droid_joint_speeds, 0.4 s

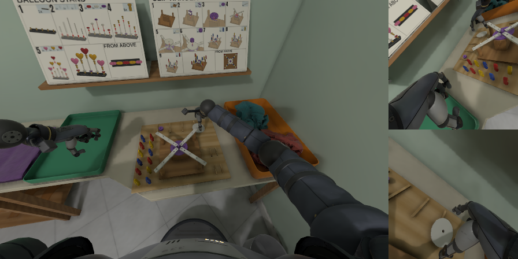R joints 57 10 -60 65 28 -64 40, 683 -27 70, 0 1 -100, 99 16 0, 96, tips 15 -8 124, 24 103 125, 7 103 125, -10 40 66, -21 39 60. L joints 110 101 -115 118 86 -49 -4, 425 422 190, 1 0 -100, -93 37 -1, 30, tips 16 -16 107, 16 -78 107, 7 -43 74, -10 -40 66, -21 -39 60. Torso joints 706. Base. Head 0 49. Camera 128 0 635, 66 0 -75, 0 -100 0

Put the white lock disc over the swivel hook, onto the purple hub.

[-0.03, -0.02, -0.01, -0.05, -0.03, 0.06, 0.00, 0.00, 0.000, 0.000, 0.000, 0.000, 0.000, 0.000, 0.000, 0.000, 0.000, 0.000, 0.000, 0.000, 0.000, 0.000, 0.000, 0.00, 0.00, 0.00, 0.00, 0.00, 0.00, 0.00, 0.69, 0.000, 0.000, 0.000, 0.000, 0.000, 0.000, 0.000, 0.000, 0.000, 0.000, 0.000, 0.000, 0.000, 0.000, 0.000, 0.000, 0.000, 0.000, 0.000, 0.00, 0.00]
